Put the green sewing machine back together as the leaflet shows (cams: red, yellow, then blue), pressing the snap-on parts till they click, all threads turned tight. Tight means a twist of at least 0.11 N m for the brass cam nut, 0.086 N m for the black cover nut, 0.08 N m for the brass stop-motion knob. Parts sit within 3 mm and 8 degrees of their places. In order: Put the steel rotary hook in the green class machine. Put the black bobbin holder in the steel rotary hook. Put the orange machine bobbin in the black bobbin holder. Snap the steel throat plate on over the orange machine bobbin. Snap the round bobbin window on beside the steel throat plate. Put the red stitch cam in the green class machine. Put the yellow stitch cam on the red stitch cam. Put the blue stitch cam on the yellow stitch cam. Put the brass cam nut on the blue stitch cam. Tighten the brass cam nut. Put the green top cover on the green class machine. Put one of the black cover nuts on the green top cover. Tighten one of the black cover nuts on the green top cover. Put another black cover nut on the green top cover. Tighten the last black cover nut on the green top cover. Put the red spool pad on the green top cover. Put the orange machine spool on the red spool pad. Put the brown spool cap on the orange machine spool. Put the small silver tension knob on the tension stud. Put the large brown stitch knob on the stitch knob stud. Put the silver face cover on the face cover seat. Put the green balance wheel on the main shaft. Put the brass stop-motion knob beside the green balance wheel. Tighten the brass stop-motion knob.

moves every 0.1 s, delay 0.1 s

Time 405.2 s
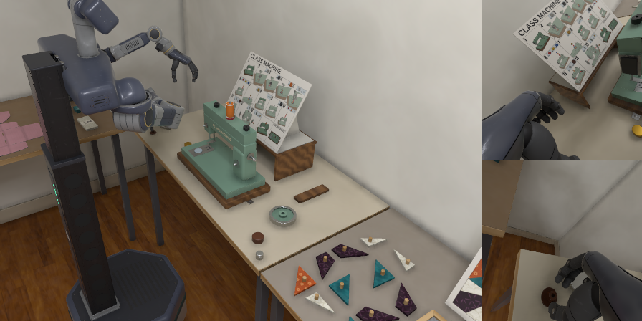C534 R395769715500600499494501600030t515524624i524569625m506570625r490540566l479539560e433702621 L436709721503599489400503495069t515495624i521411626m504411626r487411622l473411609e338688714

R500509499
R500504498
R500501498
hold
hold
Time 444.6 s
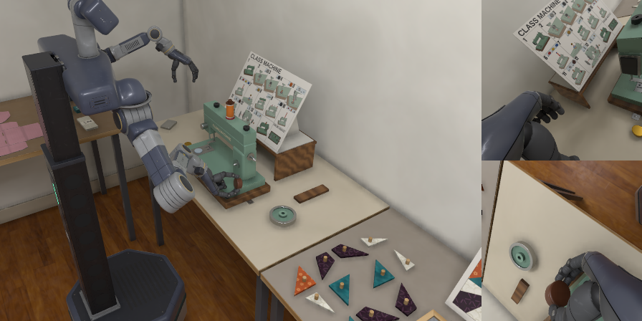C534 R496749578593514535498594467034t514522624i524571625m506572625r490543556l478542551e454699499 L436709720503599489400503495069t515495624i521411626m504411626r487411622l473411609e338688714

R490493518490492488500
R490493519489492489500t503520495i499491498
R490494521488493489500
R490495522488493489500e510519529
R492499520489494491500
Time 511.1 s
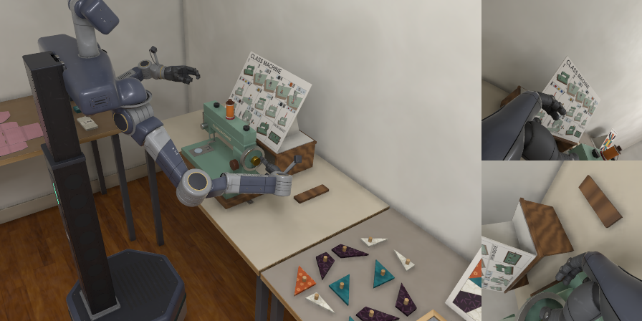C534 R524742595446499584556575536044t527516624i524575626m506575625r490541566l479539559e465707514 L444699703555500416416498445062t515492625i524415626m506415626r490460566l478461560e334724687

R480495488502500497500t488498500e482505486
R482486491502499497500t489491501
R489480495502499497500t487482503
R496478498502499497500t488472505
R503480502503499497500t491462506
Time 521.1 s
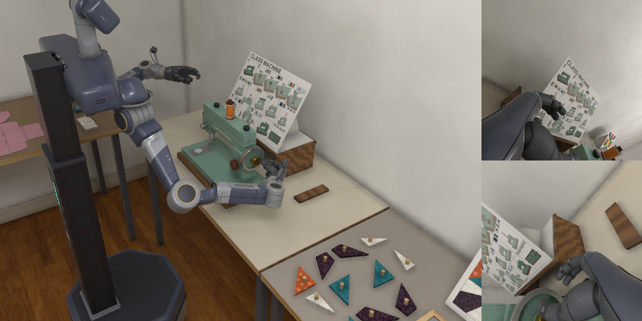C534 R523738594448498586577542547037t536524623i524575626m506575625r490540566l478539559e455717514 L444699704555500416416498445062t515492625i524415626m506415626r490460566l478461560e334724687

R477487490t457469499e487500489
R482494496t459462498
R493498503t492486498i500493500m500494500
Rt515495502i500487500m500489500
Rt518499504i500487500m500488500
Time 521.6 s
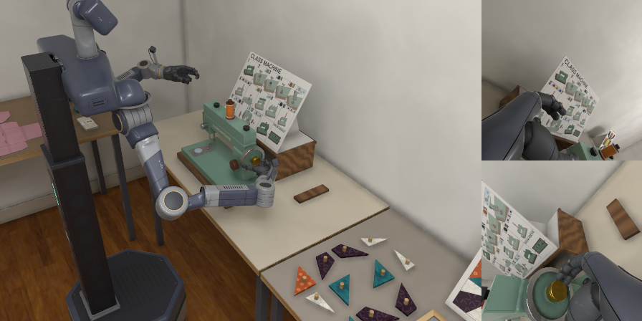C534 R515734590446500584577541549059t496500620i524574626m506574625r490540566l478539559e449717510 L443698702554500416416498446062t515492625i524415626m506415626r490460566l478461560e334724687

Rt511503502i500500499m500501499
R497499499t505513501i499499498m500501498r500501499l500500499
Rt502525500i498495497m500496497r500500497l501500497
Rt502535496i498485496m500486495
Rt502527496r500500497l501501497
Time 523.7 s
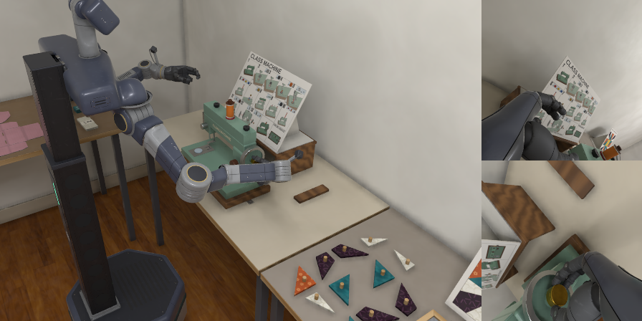C534 R516735591446501584529594517027t511522624i526562626m506565627r490542557l478541551e466696507 L444699703555500416416498445062t515492625i524415626m506415626r490460566l478461560e334724687

R498499500t500494500i500507499m500507499r499499502l500499501
Rt502493500i499514498m500512498r500497503l500499503
Rt503498501i499515499r500499506l501498506
Rt504501501i497507500m501505500
Rm501500500r500500503l500500503
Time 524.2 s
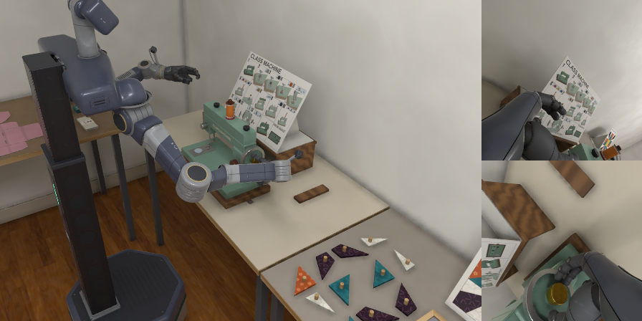C534 R516735591446500584528594518047t512515624i526576625m506577625r490540560l478540554e466696508 L444699703555500416416498445062t515492625i524415626m506415626r490460566l478461560e334724687

Ri498497500r500500502l500500503
Ri500498500m500499500r500500502l500500502
Rr500500502
Rr500500502l500500501
hold
Rt500502500m500499500
R499499499500500501500t501512498i499495500m500495499r500500499l501500499
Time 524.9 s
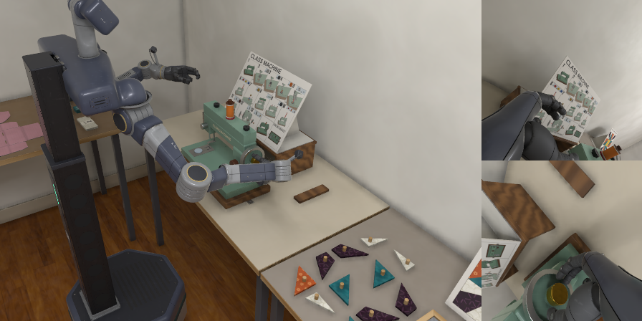C534 R516735591446500584528594518044t515517625i524576625m506577625r490540566l478539559e466696508 L444699703555500416416498445062t515492625i524415626m506415626r490460566l478461560e334724687

Rt500503499i500499500m500499500r500500501l501500500
R499500500t501513497i499493499m500493498r500500499l500500499
R499500500505500492500t500497501i500500501m500500501r500500501l500500501
R499500500517500474500t500496501i500500501e476525493
R499500500526500460500
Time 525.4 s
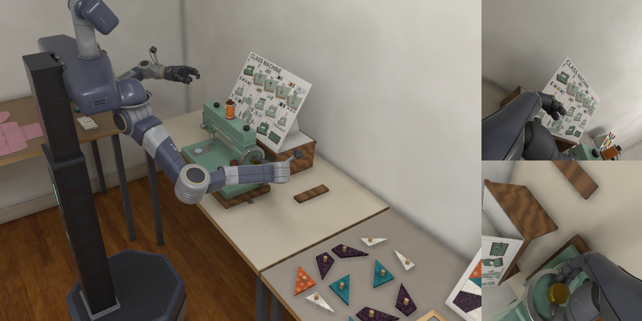C534 R516735591446500584537590524034t515523624i523572625m506572625r490540566l479539559e465698507 L444699703555500416416498445062t515492625i524415626m506415626r490460566l478461560e334724687

R499499499529500455500
R499499499524501461500t500499500e471541515
R499500500513501479500t500501500
Rt500501500
hold
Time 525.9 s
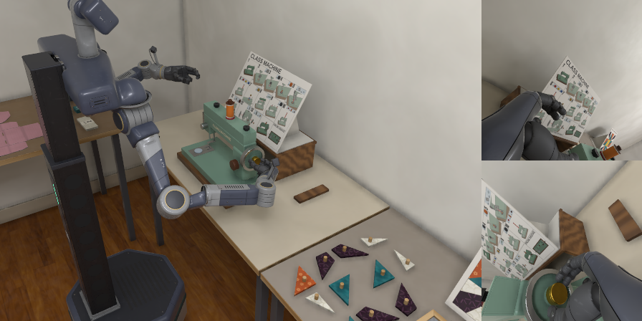C534 R516735591446500584578539550038t515520624i524573626m506573626r490540566l479539560e449717510 L444699703555500416416498445062t515492625i524415626m506415626r490460566l478461560e334724687

R499499499500500500500t500507500i500493500m500493500
R499499499t500512500m500488500
Ri500492500m500492500
Rt500502499i500495499m500499499
Rt501511497i499493498m500495497r500500499l500500499
Rt502523493i498488496m499489495r500500497l500500497
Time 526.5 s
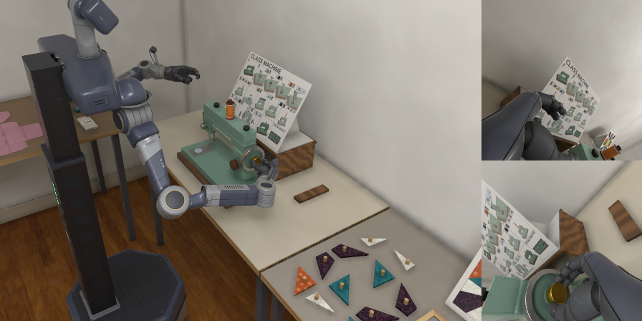C534 R516735591446500584578539550028t515524625i524567626m506567626r490540566l479539560e449718510 L444699703555500416416498445062t515492625i524415626m506415626r490460566l478461560e334724687

Rt503530489i498485495m499486494l501500497
Rt502524492i499489496m499490496r500500497
Rr500500497l501501497
Rt503524493i498488496m500490496
Rr500500497
Rt503525492i498487496m500489496r500500497l500500498
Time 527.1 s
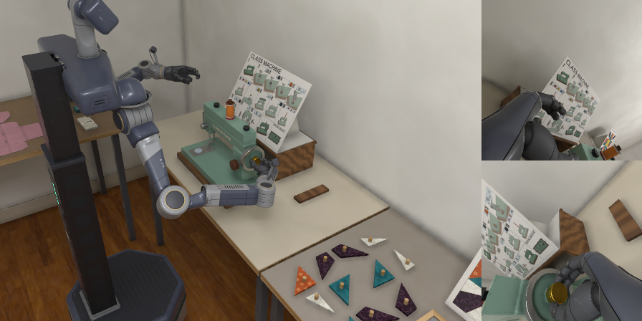C534 R516735591446500584577539550026t514525624i524566625m506566625r491540561l479540555e449718510 L444699703555500416416498445062t515492625i524415626m506415626r490460566l478461560e334724687

Rl500500498
R500499500495500507500t504527491r500501497l500500498
R500499500484500525500i498486496l500501498
R500500499479500533500t505530490i497485496m500487495e526463486
R500500499487500520500t507531489i497485495m500486494r499501499
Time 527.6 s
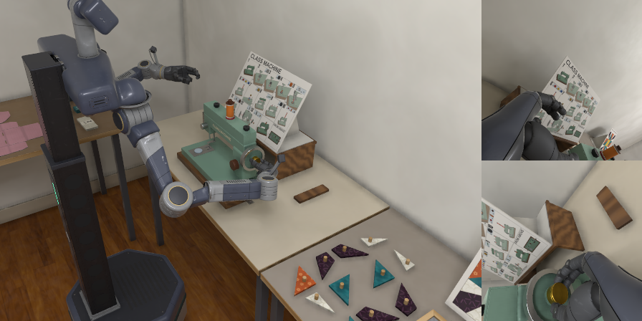C534 R516734591446500584565563542024t510526624i525565625m506566625r491541557l479541552e452713508 L443699703555500416416498445062t515492625i524415626m506415626r490460566l478461560e334724687

Rt511531489l500501499
R499501498499500501500t514531489r499502499
Rt515531489
Rt509520495i498492498m499491497r500501500
Rt501503500i499498500m500498500r500499500
Rt500499500i500501500m500501500
Rt500498500i500502500m500503500r500499500
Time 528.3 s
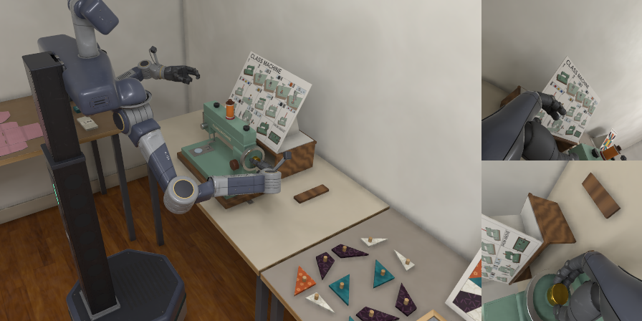C534 R516735591446500584558572537026t507525624i525565625m506566626r490542556l478542551e456707506 L444699703555500416416498445062t515492625i524415626m506415626r490460566l478461560e334724687

Rt500497499i500503499m500504499
Rt501495500i499506500m500506500r500499502l500499501
Rt505492500i499510500m500507500r500500504l500498504
Rt506495500i499508500r500501505l501498506
Rt505498501r500499506l500500504
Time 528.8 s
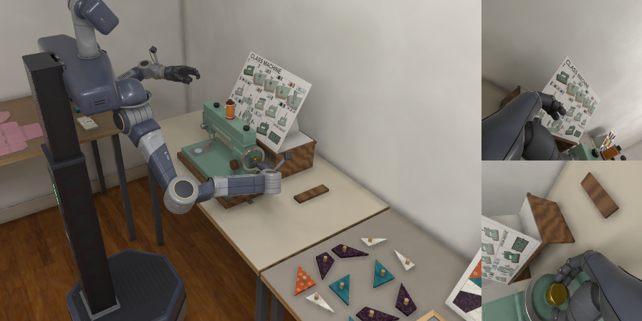C534 R516735591446500584558573537041t510518624i525574625m506574625r490541559l478540553e456707506 L444699703555500416416498445062t515492625i524415626m506415626r490460566l478461560e334724687

Rt503500501r500499504l500500502
Rm500501500r500498503l500500502
Rt501501500r500500502
Rt501501500r500500502
Rl500500502
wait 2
R500499498l501499501
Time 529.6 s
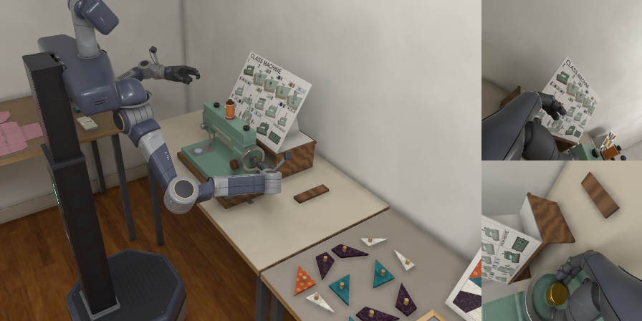C534 R516735591446500584558573537044t515517625i524576625m506576625r490540566l478540559e457707506 L444699703555500416416498445062t515492625i524415626m506415626r490460566l478461560e334724687

R502499495
R504499492
R506499488t500493500i499507500m500507500
R510499483t500487500i499513500m500513500
R513500478
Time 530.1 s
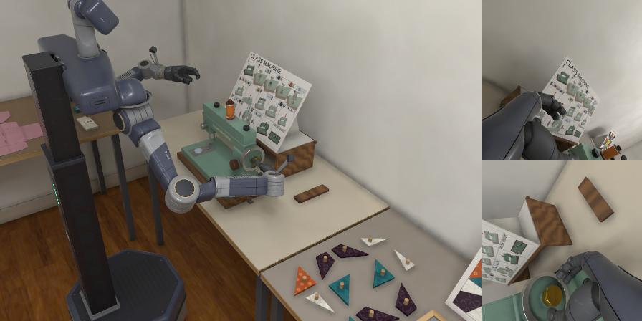C534 R519735587446500584558573537050t515514625i524580625m506580625r490540566l479539560e457706506 L444699703555500416416498445062t515492625i524415626m506415626r490460566l478461560e334724687

R515500475
R515499474e513490504
R514499477e512489504
R511499482
R507499487
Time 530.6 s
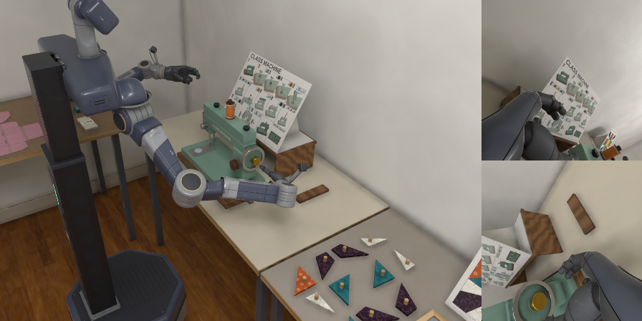C534 R527735574446500584558573537070t515505625i523589625m506589625r490540566l479539560e462702508 L444699703555500416416498445062t515492625i524415626m506415626r490460566l478461560e334724687

R503499492
hold
hold
R499499500
hold
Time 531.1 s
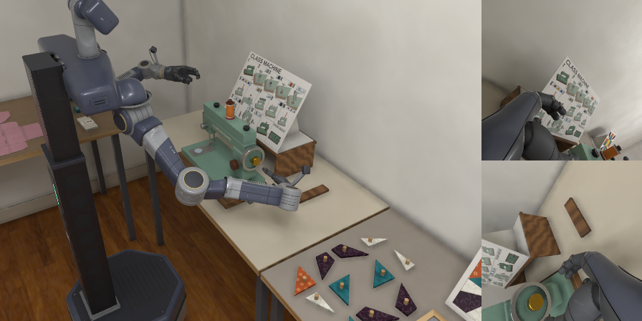C534 R529735571446500584558573537070t515504625i523589625m506589625r490540566l479539560e464701509 L444699703555500416416498445062t515492625i524415626m506415626r490460566l478461560e334724687

hold
hold
hold
hold
hold
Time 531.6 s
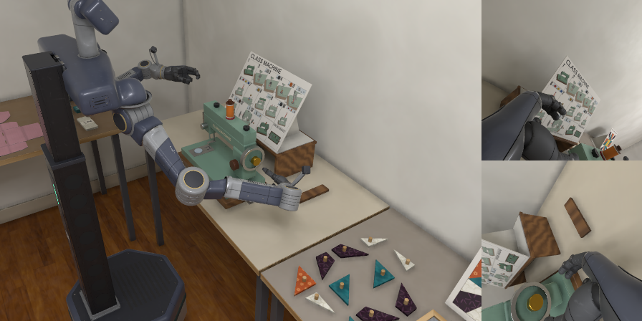C534 R529735571446500584558573537070t515504625i523589625m506589625r490540566l479539560e464701509 L444699703555500416416498445062t515492625i524415626m506415626r490460566l478461560e334724687

done
